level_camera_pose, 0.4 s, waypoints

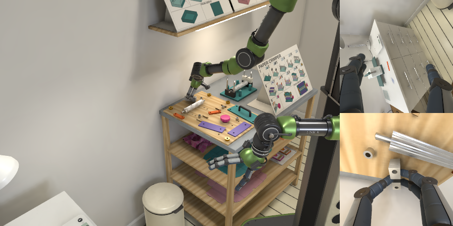R 73 949 1716, -31 94 14, -41 0 -91, 12, tips 0 -14 144, 12 15 146, -12 14 146. L 152 799 856, -76 65 -1, 65 76 1, 126, tips 0 75 145, 12 -74 147, -12 -74 147. Base. Camera 996, -3 52 85, 100 6 0
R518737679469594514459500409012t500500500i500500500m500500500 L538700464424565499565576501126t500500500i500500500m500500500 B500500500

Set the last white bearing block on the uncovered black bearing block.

R535723683473595516450500413000t500521490i500483493m500483493
